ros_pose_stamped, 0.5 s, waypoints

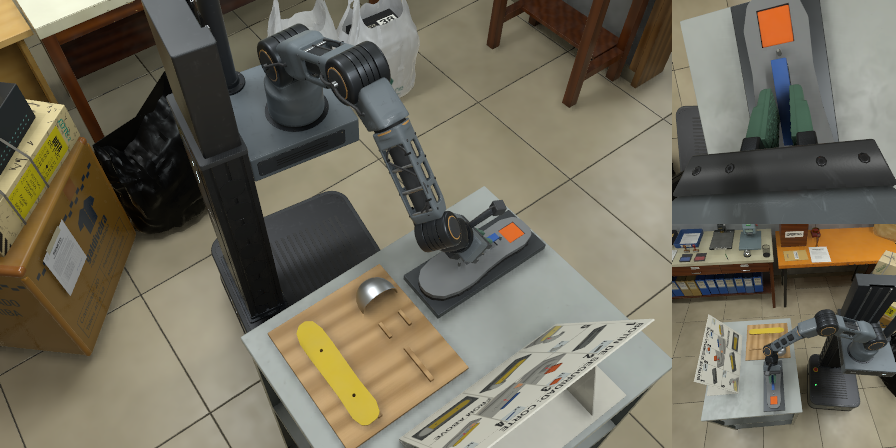R 260 -521 94, 66 8 -75, 12 -99 0, 15. Base. Camera -310 -1135 1301, 21 54 -81, 90 -43 -5
pose: {position: {x: 0.2598, y: -0.5211, z: 0.0938}, orientation: {x: -0.933, y: -0.055, z: -0.356, w: 0.020}}
gripper: {position: 0.0147}
base: {forward: 0.0000, left: 0.0000, turn_left: 0.000}

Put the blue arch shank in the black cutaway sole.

pose: {position: {x: 0.2619, y: -0.5200, z: 0.0921}, orientation: {x: -0.932, y: -0.063, z: -0.355, w: 0.028}}
gripper: {position: 0.0074}
